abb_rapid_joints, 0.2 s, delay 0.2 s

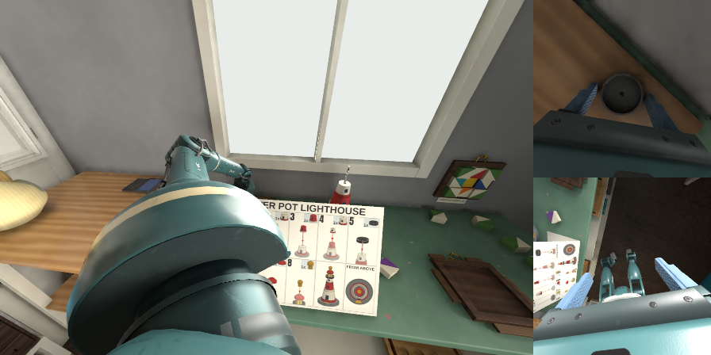R joints 112 28 -73 94 -67 115 -106, 403 -105 442, 0 0 -100, 0 -100 0, 110. L joints 61 91 -106 62 -88 41 65, 245 772 24, 2 34 -94, 100 -6 0, 84. Torso joints 432. Base. Head 65 31. Camera 67 81 583, 36 78 -52, 91 -42 0
T_ROB_R: MoveAbsJ [111.7,28.1,-72.7,93.8,-67.0,114.8,-106.2], vmax, fine, tool0;
T_ROB_R: g_MoveTo 110.0;
T_ROB_L: MoveAbsJ [61.4,91.0,-105.5,62.2,-88.0,41.3,64.9], vmax, fine, tool0;
T_ROB_L: g_MoveTo 83.5;
Set_torso [432.2];
Set_base [0.0,0.0,0.0];
Set_head [65.3,31.3];

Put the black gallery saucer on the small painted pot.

T_ROB_L: MoveAbsJ [61.4,91.1,-105.5,62.3,-88.1,41.4,65.0], vmax, fine, tool0;
T_ROB_L: g_MoveTo 72.9;
Set_base [0.1,-0.1,0.0];
